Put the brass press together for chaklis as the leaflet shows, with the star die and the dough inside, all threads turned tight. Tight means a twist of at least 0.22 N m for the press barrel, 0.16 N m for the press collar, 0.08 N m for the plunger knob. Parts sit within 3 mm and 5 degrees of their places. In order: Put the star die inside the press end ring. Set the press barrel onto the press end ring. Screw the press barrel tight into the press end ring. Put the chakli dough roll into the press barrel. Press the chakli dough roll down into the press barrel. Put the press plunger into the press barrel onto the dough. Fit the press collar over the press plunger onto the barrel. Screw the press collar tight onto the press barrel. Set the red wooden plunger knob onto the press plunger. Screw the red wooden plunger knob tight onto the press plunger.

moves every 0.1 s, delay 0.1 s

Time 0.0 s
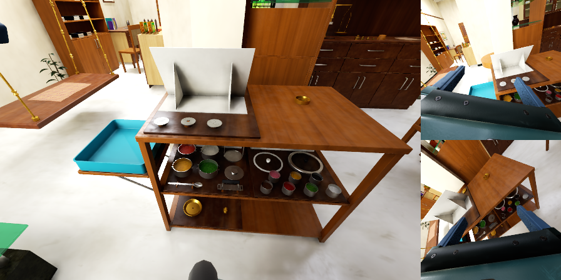C537 R594525304512554583582541462110e630535211 L427501312514509599589543484110e372554262

hold
R500498500 L500498500
R500492500e500492500 L500492500e500492500
R500484500e500483499 L500484500e500484500
R500478500e500478501 L500478500e500478500
R500473500e501477505 L500473500e499473500
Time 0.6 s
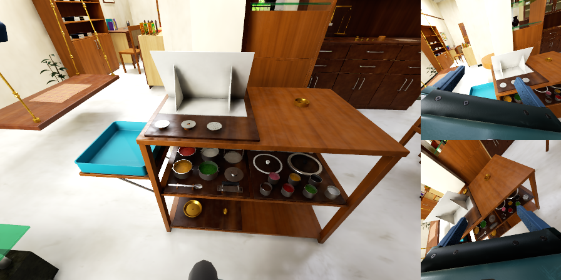C537 R594525304512554583582541462110e630537211 L427500312514509599589543484110e372555262

R500476500e501479504 L500476500e499475500
R500482500e500482501 L500482500e500481500
R500483500e500483500 L500483500e500483500
R500482500e500482500 L500482500e500483500
R500481500e500481500 L500481500e500481500
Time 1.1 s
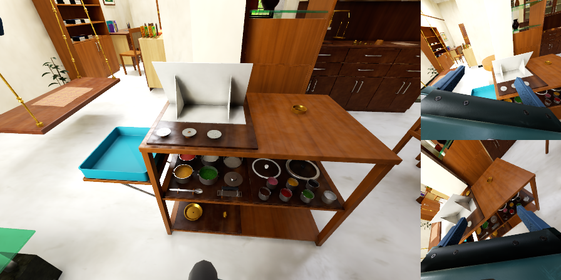C537 R594523304512554583582541462110e631536212 L427499312514509599589543484110e371553262

R500482500e500482499 L500482500e500482500
R500484500e500483499 L500484500e500484500
R500488500e499483495 L500488500e501488500
R500494500e499490494 L500494500
Re498495497
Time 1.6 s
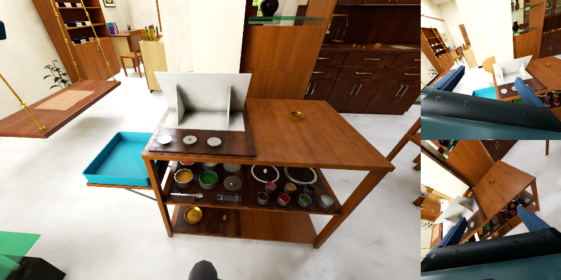C537 R594525304512554583582541462110e631536211 L427500312514509599589543484110e372554261

hold
L500499500
hold
hold
B505497502
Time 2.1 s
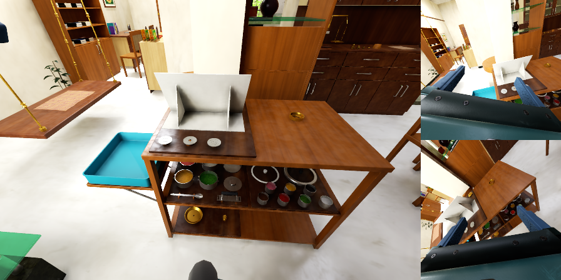C537 R594525304512554583582541462110e630535210 L427500312514509599589543484110e372554262

B514492504
B524487507
B533482510
B541478513
B548474515
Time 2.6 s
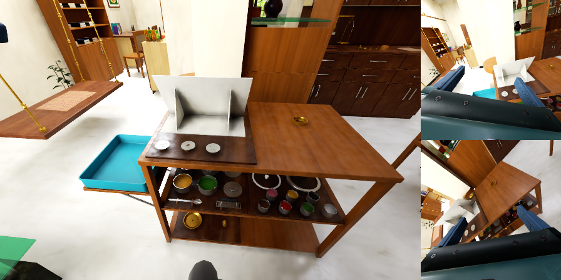C537 R594525304512554583583541462110e629535208 L427500312514509599589543484110e371554260

B553471516
B556470517
B558469518
B558469518
B555470517
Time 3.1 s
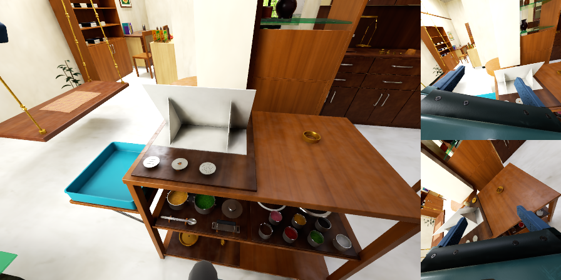C537 R594525304512554583582541462110e630535210 L427500312514509599589543484110e372554261

B552472516
B547475515
B540478513
B532482510
B523487507
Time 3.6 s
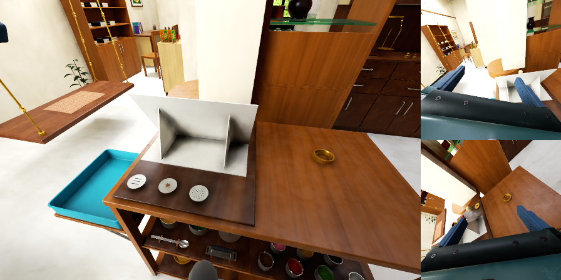C537 R594525304512554583582541462110e629535208 L427500312514509599589543484110e371554260

B514493504
hold
hold
hold
hold
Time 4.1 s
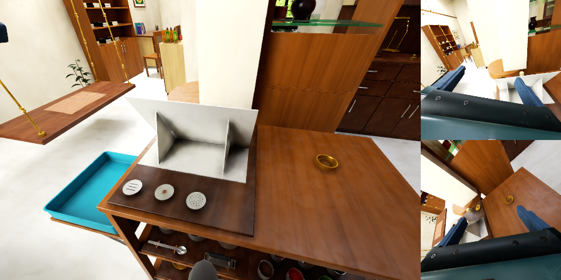C537 R594525304512554583583541462110e630535211 L427500312514509599589543484110e372554262

hold
hold
hold
R491506507496497500500
R482513514492493501500
R474519521489490501500
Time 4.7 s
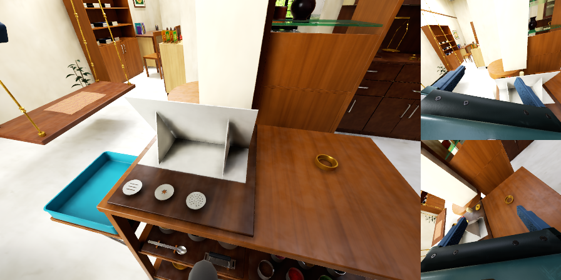C537 R593526305510556582583541462110e631535213 L427500312514509599589543484110e372554262

R468522522487488501496
R464524523487487500500
R460526522488486499497e492531590
R457526520490485499500e484522569
R455526517492484498500e480518556
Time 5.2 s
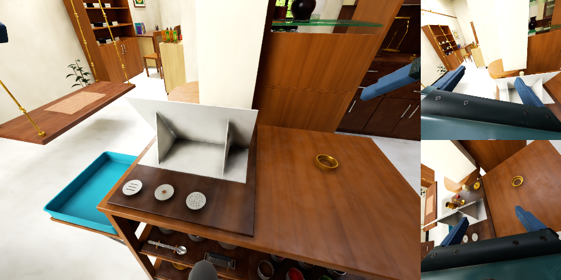C537 R575538316493573568590534473103e633544252 L427500312514509599589543484110e372554261

R455527514494485497500
R453529513495485497495
R453528511497486496500
R453527509498486496500e479505530
R454526507499486496500e478504527
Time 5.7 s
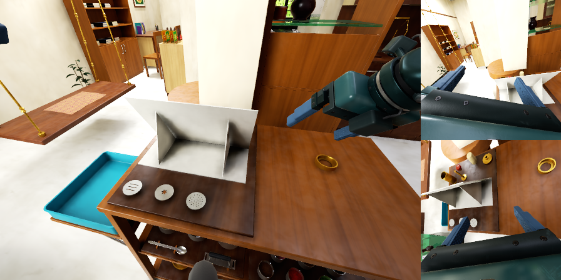C537 R550553324480581555596526497098e620553279 L427501312514509599589543484110e372554261

R454526505500487496496e474508528
R453528505500487496500
R453528504500487496500
R454527503500488496500
R454527503501488496496
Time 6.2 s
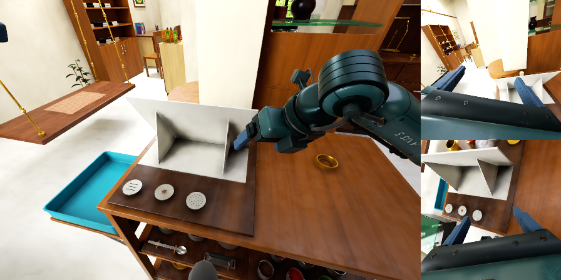C537 R525568327474584548596518521094e605557294 L427500312514509599589543484110e372554261

R454527503502488496500
R454528503502489496500
R454528502501489496500
R454529502501488496497
R455529502502488497500
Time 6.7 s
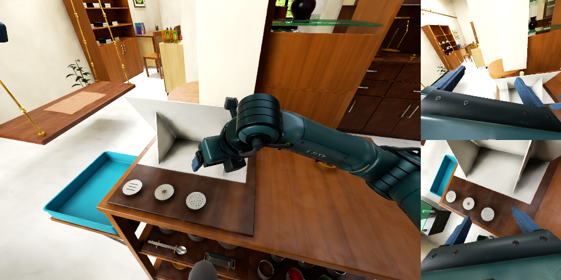C537 R499583329471585543590509542090e585564304 L427500312514509599589543484110e372554261

R456529503502489497500
R456530503501489497500
R458531504501489497500
R464530505501490498500
R471528506501492498500
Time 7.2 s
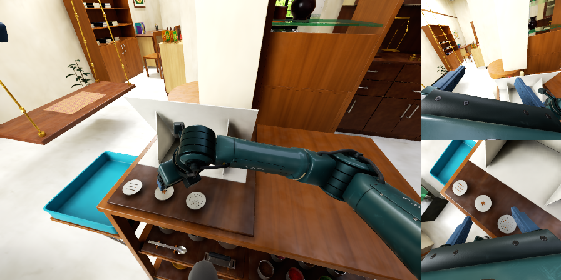C537 R475600330468587539580502561087e566569308 L427500312514509599589543484110e372554261

R482524506501495499500
R491519507501497500500
R497511505
hold
hold
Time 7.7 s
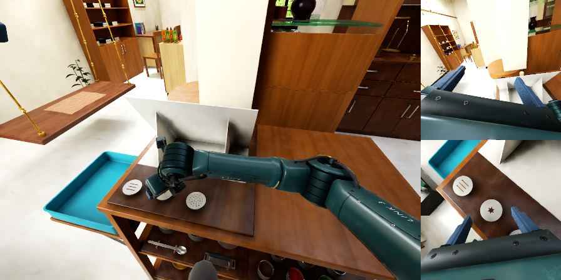C537 R466611333467587537573499568087e558573307 L427500312514509599589543484110e372554261

R496512504499501501486
R492523508499501501483
R491525509
R493519507
R497511504
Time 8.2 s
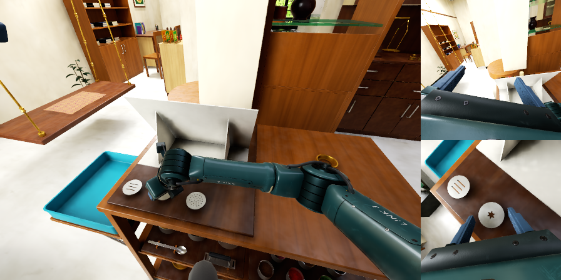C537 R463618336466587536574501567070e556576305 L427500312514509599589543484110e372554261

hold
R500500500
R500500500500500500460
R500500500500500500460
R500500500500500500460
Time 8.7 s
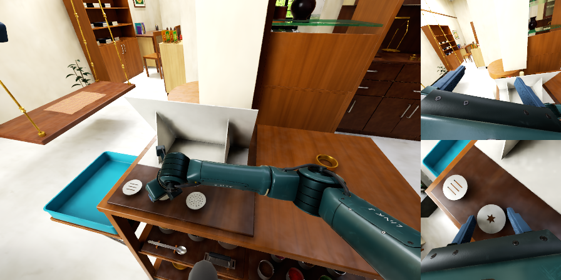C537 R462621337466587537574501567065e555577305 L427500312514509599589543484110e372554261

R500500500500500500460
R500500500500500500490
R500500500500500500490
R500500500500500500490
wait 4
R503486499499502500500
R510474498498504500500
R526474496497507500500
